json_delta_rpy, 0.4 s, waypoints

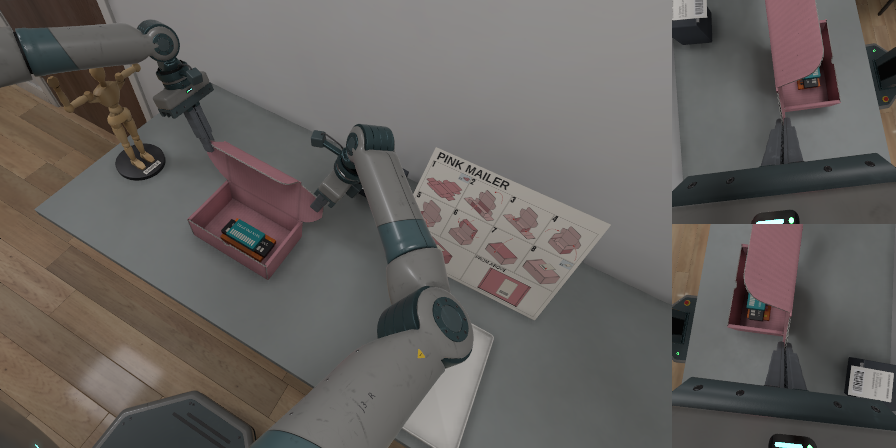R 713 -60 181, -3 34 -94, 100 -3 -4, 2. L 721 260 182, -4 -34 -94, -100 2 4, 2. Base. Camera 239 -290 918, 51 19 -84, 48 -87 10

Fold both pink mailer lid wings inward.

{"right": {"position": {"x": -21.8, "y": 6.5, "z": 0.1}, "rotation": {"roll": -0.6, "pitch": -0.8, "yaw": -24.7}, "grip": 0.00}, "left": {"position": {"x": -22.0, "y": -5.3, "z": -0.1}, "rotation": {"roll": 0.7, "pitch": -0.2, "yaw": 24.9}, "grip": 0.00}}
